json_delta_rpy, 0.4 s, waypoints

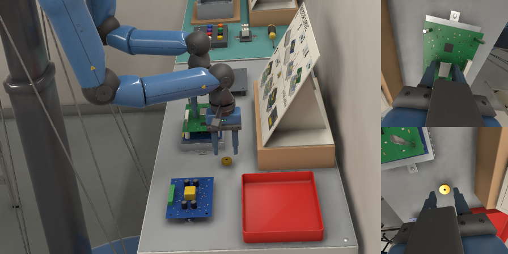R 430 -67 52, 0 0 -100, 100 4 0, 44. L 356 110 77, 0 0 -100, -100 -4 0, 42. Base. Camera 568 -1592 987, -13 86 -49, 99 10 -9

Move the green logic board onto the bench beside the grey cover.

{"right": {"position": {"x": 0.0, "y": -0.1, "z": 0.3}}, "left": {"position": {"x": 0.1, "y": -0.1, "z": -0.2}, "rotation": {"roll": -0.1, "pitch": -0.1, "yaw": 0.0}, "grip": 0.00}}
